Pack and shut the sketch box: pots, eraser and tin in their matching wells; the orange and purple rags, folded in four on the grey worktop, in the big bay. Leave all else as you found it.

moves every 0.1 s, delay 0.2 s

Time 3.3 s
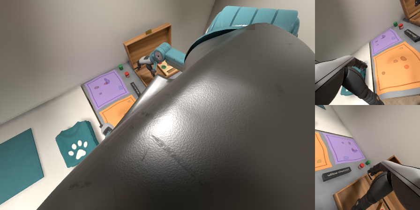C566 R482650375500600500416500554096t515488623i521606624m504606625e558592318 L449646276500600500584500446096t515512623i521394624m504394625e456603191 E443567

hold
E510495
E535481
E568463
E599447
E617437
E618436
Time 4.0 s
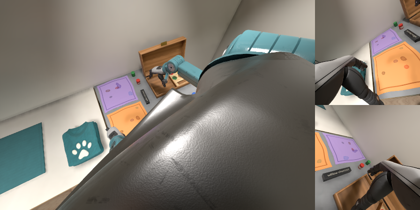C559 R516652372500600500431500572096t515488623i521606624m504606625e576594299 L460648285500600500569500428096t515512623i521394624m504394625e447605200 E456559

E602445
E570462
hold
hold
hold
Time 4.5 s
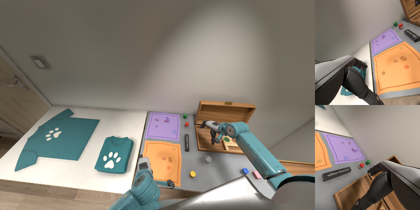C544 R580658343500600500473500596096t515488623i521606624m504606625e599599250 L489653293500600500527500404096t515512623i521394624m504394625e438611224 E485544

hold
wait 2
R499499500 L499499500
R496495501500499500500t500506501i500494501m500494500 L495495502500501500500
R492488503500498500500t500511501i500489501m500488500 L488490506500502500500
R484477506500496500500t500511501i500488501m500488500 L477481511500504500500
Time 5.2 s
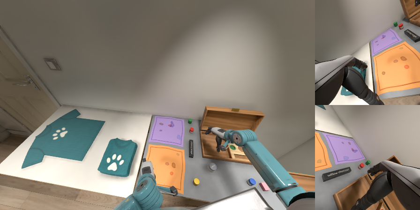C543 R581657342500600500475500597096t515489624i521604625m504605625e599600249 L490653293500600500525500403096t515512623i521394624m504394625e437611225 E486543

R476467509500494500500t500512500i500488500m500488500 L466472515500505500500
R470458511500493500500t500512500i500489500m500488500 L458466518500506500500
R467454512500492500500t500512500i500489500m500488500 L455463520500507500500
R467452512500492500500t500512500i500489500m500488500 L454461521500507500500e461485517
R466452512500492500500i500496500m500498500 L454461521500507500500
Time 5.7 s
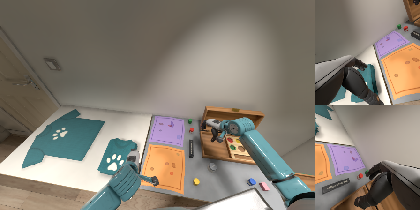C543 R569639347501600500464500593060t515509624i521584626m504585625e600598256 L472638301500600500515500401096t515512623i521394624m504394625e422608229 E486543

R466452512500491501500t500499500i500499500m500499500 L454461521500507500500
R466452512499491501500t500502500i500498500m500497500 L454461520500507500500
R467452512499492500500t500509499i500492499m500495499 L455461520500507501500
R466452513500492500500t500501500i500498500m500498500 L455461521500507501500
R466452513500491501500t500506499i500496499m500497499 L454462521500507500500
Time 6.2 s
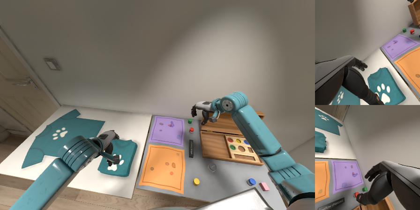C543 R551613353501600500450500587044t515517624i521576625m504577625e596593276 L447617312500600500502500400096t515512623i521394624m504394625e403597237 E486543

R466453512500492501500t500497500i500503500m500500501e476484541 L454462520500507500500
R469456511500492500500i500502500e475483537 L454461520500507500500
R473461509500493500500m500501500 L455461521500507500500
R481472507500495500500 L458464519500506500500
R488484504 L462468517500505500500
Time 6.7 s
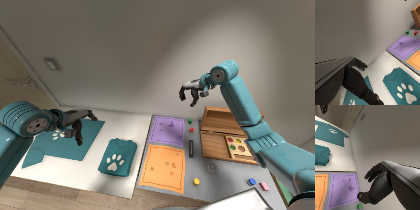C543 R534589359501600500438500579044t515517624i521576625m504577626e585584297 L422596323500600500488500401096t515512623i521394624m504394625e389582243 E486543

R495493502500499501500 L472477512500504500500
L483486507500503500500
L493493503
R500500500
hold
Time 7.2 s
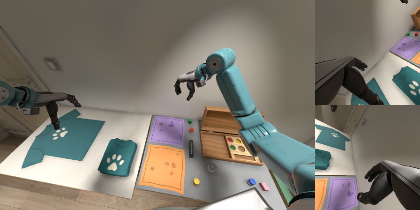C543 R530585360500600500436500577044t515517624i521576625m504577625e582582300 L409585329500600500482500402096t515512623i521394624m504394625e385574247 E486543

L500501500
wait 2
R500501500 L500501500
R500505500e502504500 L500505500e499503500
R500509500e503508501 L500510500e498508500
R500514500e504513501 L500514500e499513501
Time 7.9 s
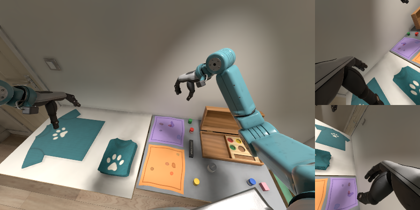C543 R530585360500600500436500577044t515517624i521576625m504577625e582582300 L409585329500600500482500402096t515512623i521394624m504394625e385574247 E486543

R500517501e504516502 L500517501e499517501
R501522501e504520501 L500522501e498521501
R500526500e504523500 L500526500e498523500
R500528500e504524499 L500527500e499524499
R500524500e503522500 L500524500e499523500
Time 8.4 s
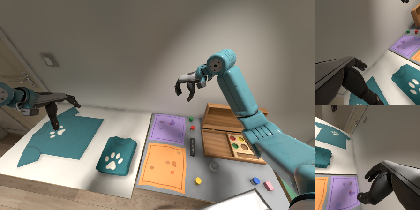C543 R531586359500600500436500577044t515517624i521576625m504577625e584582299 L410586327500600500482500402096t515512623i521394624m504394625e384574245 E486543

R500521500e502520502 L500521500e498521501
R500520500e502520502 L500521500e498521502
R500522500e502521502 L500522500e498521502
R500521500e502521503 L500520500e498521502
R500521500e502521503 L500521500499500500500e498521502
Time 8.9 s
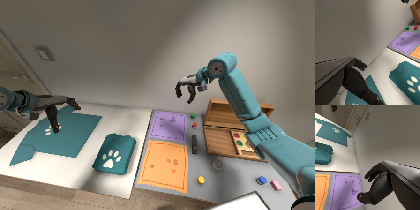C543 R531587357500600500436500577044t515517624i521576625m504577625e586582297 L410587325500600500482500402096t515512623i521394624m504394625e384575243 E486543

R500522500e502521502 L500522500e498521502
R500522500e502521502 L500522500e498521501
R500520500e502520503 L500520500e497521501
R500520500e502520503 L500521500e497521501
R500521500e502520503 L500520500e497521501
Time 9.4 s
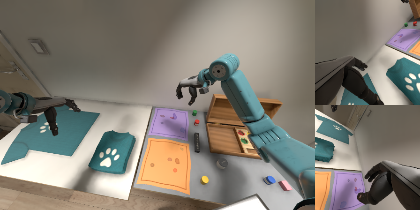C543 R532587354500600500436500577044t515517624i521576625m504577625e588582296 L411587322500600499482499402096t515512623i521394624m504394625e383575241 E486543

R500522500e502521503 L500521500e498522501
R500520500e502520504 L500520501e497521502
R500520500e502520504 L500521500e497521502
R500520500e502520504 L500520500e497521501
R500520500e502520504 L500520500e497521501
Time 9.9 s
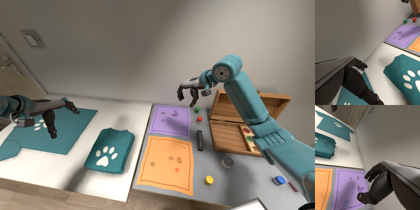C543 R533587350500600500436500577044t515517624i521576625m504577625e591582294 L412587319500600499482499402096t515512623i521394624m504394625e383575239 E486543

R500520500e502520504 L500521500e497521501
R500521500e503520504 L500521500e497521501
R500521500e503520504 L500520500e496521501
R500521500e503520504 L500520500e496521501
R500520500e504519504 L500520500e496520501
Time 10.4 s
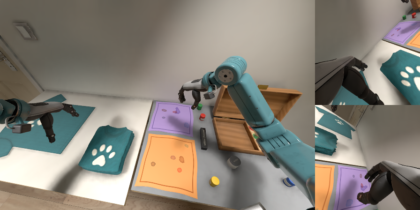C543 R534587347500600500436500577044t515517624i521576625m504577625e593581291 L413587315500600499482499402096t515512623i521394624m504394625e382575236 E486543

R500517500e504517505 L500517500e495519502
R500513500e503516508 L500512500e495517504
R501508500e503510506 L500508500501500500500e496512503
Re503502502 Le498504500
R500500499 L500500499
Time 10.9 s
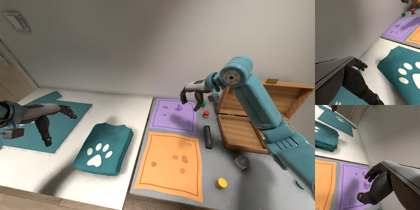C543 R535584342500600500436500577044t515517624i521576625m504577625e596580290 L414584311500600500482500402096t515512623i521394624m504394625e381574233 E486544

hold
R500502500
hold
hold
R503502503501499499500
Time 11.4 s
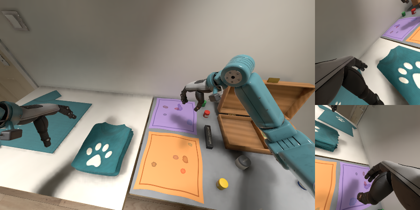C543 R535584342500600500436500577044t515517624i521576625m504577625e597579290 L414584311500600500482500402096t515512623i521394624m504394625e380573233 E486543

R507505509502499498500
R515510518504498496500
R522515527506496494500
R529519535507494493500
R533521540508494492500
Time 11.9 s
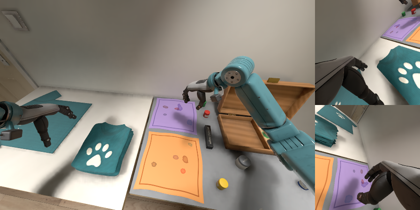C543 R541588350505600505433499575044t515517624i521576625m504577625e599578289 L414584311500600500482500402096t515512623i521394624m504394625e380574233 E486543

R534522541509494492500
R534522541510494491500
R535522541510494491500
R534522541509494491500
R530522536508495492500
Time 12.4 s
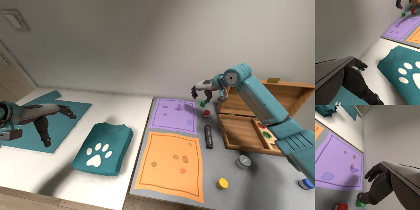C543 R560599372519596522425499566045t515517624i521576625m504577625e602576288 L414584311500600500482500402096t515512623i521394624m504394625e380574233 E486543

R523523528507496494500
R513521517504497497500
R505517508502499499500
R501510502
hold
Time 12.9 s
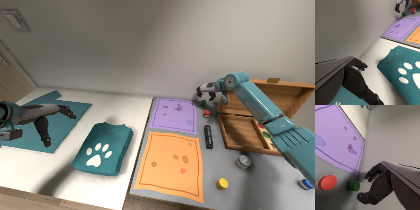C543 R570610385525591532421500562045t515517624i521576625m504577625e600577290 L414584311500600500482500402096t515512623i521394624m504394625e380574233 E486543

hold
R499505500
R499510500
R499515500
R500517501
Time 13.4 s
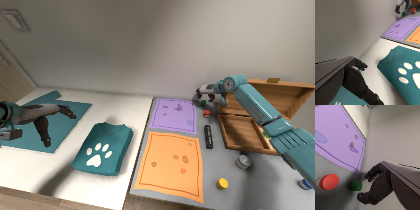C543 R570613385525591532421500562045t515517624i521576625m504577625e599578289 L414584311500600500482500402096t515512623i521394624m504394625e380574233 E486543

R500515500
R500510500
R500505500
R500502500
hold
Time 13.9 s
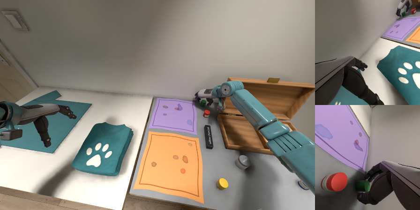C543 R570619385525591532421500562045t515517624i521576625m504577625e598580289 L414584311500600500482500402096t515512623i521394624m504394625e380574233 E486543

hold
Rt500503500i500498500m500498500
Rt500509500i500492500m500492500
Rt500512500i500488500m500489500
Rt500511500i500488500m500489500
Rt500510500i500490500m500490500
Rt500502499i500498499m500501500
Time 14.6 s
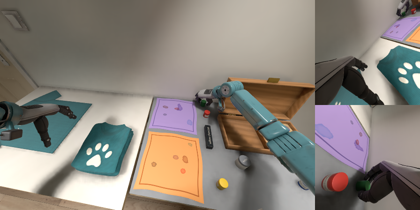C543 R570619385525591532421500562027t515526624i521568625m504568625e598580289 L414584311500600500482500402096t515512623i521394624m504394625e380574233 E486543

Rt501509497i500496498m500501499
Rt502515495i499493497m500499498
R500499500t502513496
R500493500500501500500t501514496i499488496m500494498
R500485500i500487497
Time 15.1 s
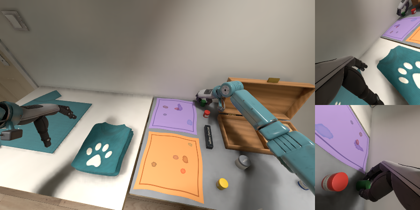C543 R570619385525591532421500562023t515528624i521567625m504567625e598580289 L414584311500600500482500402096t515512623i521394624m504394625e380574233 E486543

R501474497500503500500i500488497
R502468492500505500500
R507475478501511500500
R511487463501518501500
R515495451501522501500e527508462
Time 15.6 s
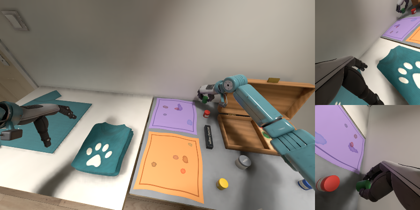C543 R571608382527591531425500567023t515528624i522566625m504566625e603577286 L414584311500600500482500402096t515512623i521394624m504394625e381574233 E486543

R519497445502524501500e526507457
R524499444502525502500e524504455
R531499447502526502500
R540499454500524501500
R547499460499521500500
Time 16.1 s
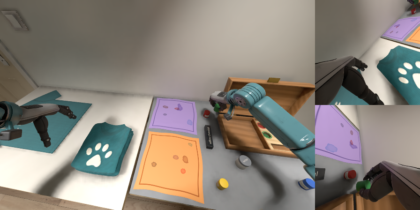C543 R581605355535591521459495591023t515528624i522566625m504566625e616579264 L414584311500600500482500402096t515512623i521394624m504394625e380573233 E486543

R553499468498519499500
R557499474497518499500
R560499479496516499500
R560500481497515500500
R555501484497514500500
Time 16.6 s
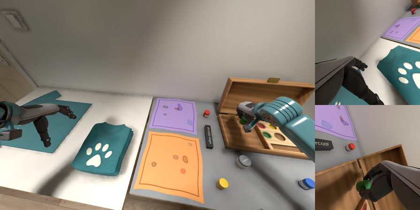C543 R608604337540591506494496600023t515528624i522566625m504566625e622578246 L414584311500600500482500402096t515512623i521394624m504394625e380573233 E486543

R546503487497513499500
R530507492498508499500
R515511495
R506508498500501499500t502509498i499492497m501497499
hold
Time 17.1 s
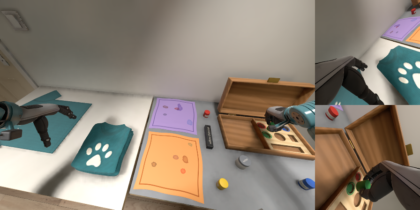C543 R631606330540591494514500599023t515528624i522566625m504566625e621579239 L414584311500600500482500402096t515512623i521394624m504394625e380573233 E486543

R499501500i499492498
Rt501510498
R500501500
R500507500501500501500
R499514500501500502500
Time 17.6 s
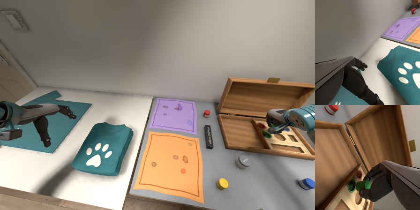C543 R631608329541591494514500599023t516527624i521566625m504566625e621579239 L414584311500600500482500402096t515512623i521394624m504394625e380573233 E486543

R499518500
R499517500
R499515500
R500512500
R500507500
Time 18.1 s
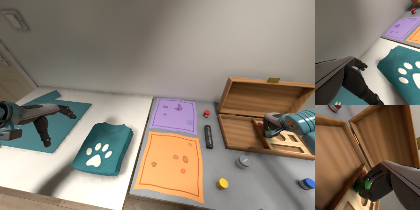C543 R631615329539592495514500599023t516527624i521566625m504566625e619582237 L414584311500600500482500402096t515512623i521394624m504394625e380573233 E486543

hold
hold
Rt500505499i500496499m500499500
Rt501500500i500499500m500499500
Rt500499500i500501500m500501500
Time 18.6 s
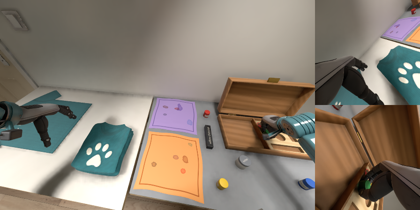C543 R631617329539592495514499599024t516527624i521566625m504566625e618583237 L414584311500600500482500402096t515512623i521394624m504394625e381573233 E486543

Rt500499500i500502500m500502500
Rt500498500i500503500m500503500
Rt500498500i500503500m500503500
Rt500492500i500510500m500508500
Ri500512500m500508500
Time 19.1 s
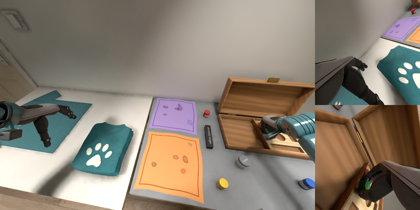C543 R631618329539592495514499599029t515524624i521568625m504568625e618583237 L414584311500600500482500402096t515512623i521394624m504394625e380573233 E486543

Ri499511500
Ri499507500
Ri500501500
Ri500497500
R500496500i500496500
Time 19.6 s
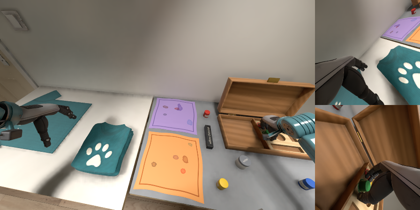C543 R631618329539592495514500599047t515517624i521581625m504577625e618583237 L414584311500600500482500402096t515512623i521394624m504394625e380573233 E486543

R500490500
R501482498i500498500
R502476493500499501500
R506478482500498504500
R512488467500496507500
